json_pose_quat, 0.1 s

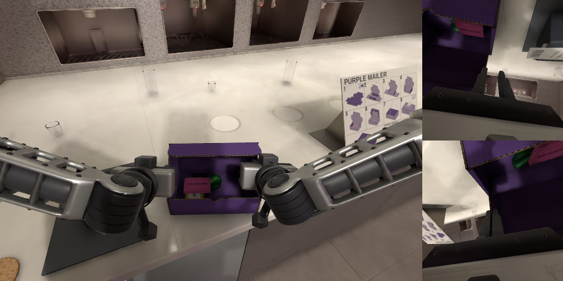R 482 -124 149, 86 -1 -51, 3 100 3, 2. L 452 118 167, 82 -2 -57, 5 100 3, 24. Base. Head -1 38. Camera 126 -1 510, 79 -1 -62, -2 -100 0
{"right": {"position": [0.482, -0.124, 0.149], "rotation": [0.493, 0.020, 0.870, 0.004], "gripper": 0.002}, "left": {"position": [0.452, 0.118, 0.167], "rotation": [0.465, 0.029, 0.885, 0.004], "gripper": 0.024}, "base": [0.000, 0.000, 0.000], "head": [-0.016, 0.667]}

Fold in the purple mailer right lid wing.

{"right": {"position": [0.482, -0.124, 0.148], "rotation": [0.492, 0.020, 0.870, 0.005], "gripper": 0.000}, "left": {"position": [0.450, 0.137, 0.174], "rotation": [0.429, 0.100, 0.898, 0.006], "gripper": 0.028}}
